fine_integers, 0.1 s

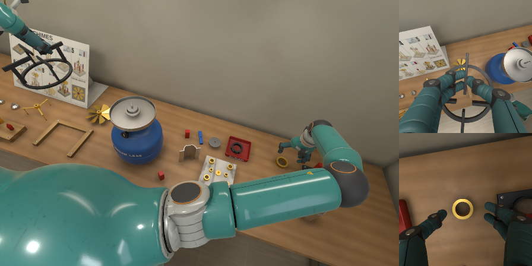R 465 -662 796, 19 -7 -98, -31 -95 1, 69, tips 0 -43 146, 12 43 147, -12 42 147. L 493 257 1129, 41 -22 -89, -49 -87 -1, 0, tips 0 8 145, 12 -7 146, -12 -7 146. Camera -41 -218 1502, 62 -4 -79, 9 -99 11
46467,-66184,79641,30517,-4761,3152,6899,0,-4350,14592,1152,4274,14680,-1152,4244,14705,49270,25722,112859,28449,-7514,7031,0,0,837,14473,1151,-683,14590,-1152,-667,14587

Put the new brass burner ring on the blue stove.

46388,-66485,78836,30605,-5085,2841,6944,0,-4374,14592,1152,4309,14682,-1151,4278,14706,49185,25743,112987,28465,-7520,6984,0,0,-2456,12275,1151,2120,12893,-1151,2542,12379
